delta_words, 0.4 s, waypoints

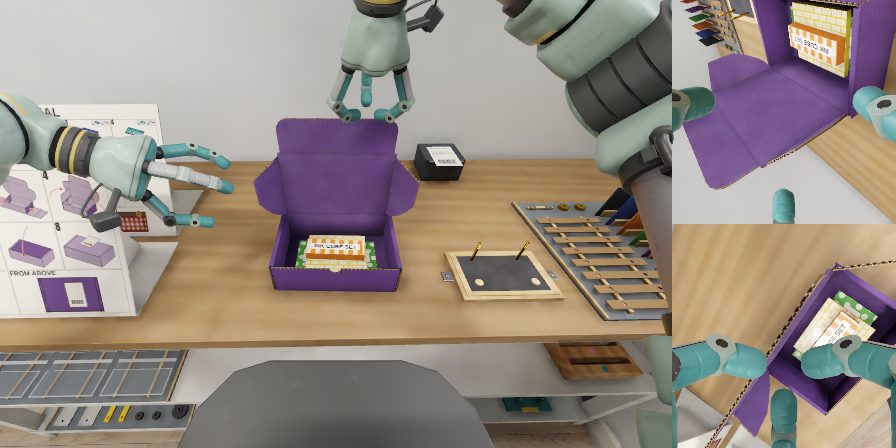R 50 164 439, 0 94 33, 0 33 -94, 26, tips 0 -21 132, 18 10 132, -18 10 133. L -189 251 348, 82 52 23, -44 84 -32, 99, tips 0 58 146, 50 -29 146, -50 -29 146. Base. Head 0 43. Camera 474, 0 68 73, 100 0 0

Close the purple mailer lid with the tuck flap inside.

R left 2 down 39 away 15 tipaway 1 cw 1 close 1t500501500i501501501m500500500 L up 1 near 1 tipnear 1 tipright 1 open 1t500499501i500500500m500500500 B500500500
